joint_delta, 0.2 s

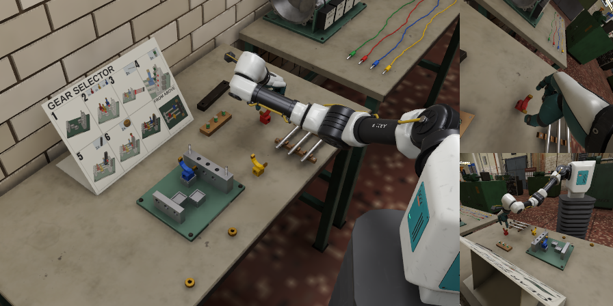R joints 34 39 57 -5 -105 98, 389 -653 941, -1 0 -100, -59 -81 1, 44, tips 15 7 125, 15 87 126, 6 44 75, -10 40 66, -21 39 59. Torso joints 395. Base. Camera 342 569 1954, 9 -69 -72, -99 -14 1

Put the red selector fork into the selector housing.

R499497491498509502501t500499500i500500500m500501499r500500500l501500500 B500500500
